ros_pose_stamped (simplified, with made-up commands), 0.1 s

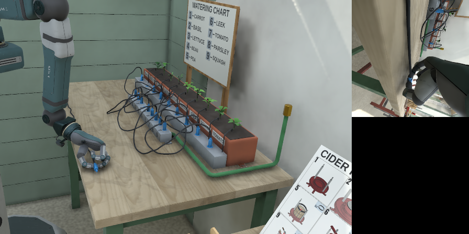R 45 -508 831, -54 -62 -57, 74 -67 3, 2, tips 18 34 106, 22 58 108, 6 44 64. Base. Camera -662 -1162 1427, 81 43 -39, 49 -87 6
pose: {position: {x: 0.0446, y: -0.5077, z: 0.8314}, orientation: {x: 0.813, y: 0.352, z: -0.417, w: 0.201}}
gripper: {position: 0.0015}
thumb: {thumb_x: 0.0178, thumb_y: 0.0343, thumb_z: 0.1056}
index: {index_x: 0.0216, index_y: 0.0580, index_z: 0.1082}
middle: {middle_x: 0.0065, middle_y: 0.0436, middle_z: 0.0641}
base: {forward: 0.0000, left: 0.0000, turn_left: 0.000}

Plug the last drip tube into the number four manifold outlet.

pose: {position: {x: 0.0518, y: -0.5095, z: 0.8620}, orientation: {x: 0.821, y: 0.351, z: -0.402, w: 0.202}}
gripper: {position: 0.0000}
thumb: {thumb_x: 0.0178, thumb_y: 0.0403, thumb_z: 0.1036}
index: {index_x: 0.0196, index_y: 0.0510, index_z: 0.1042}
middle: {middle_x: 0.0065, middle_y: 0.0443, middle_z: 0.0637}
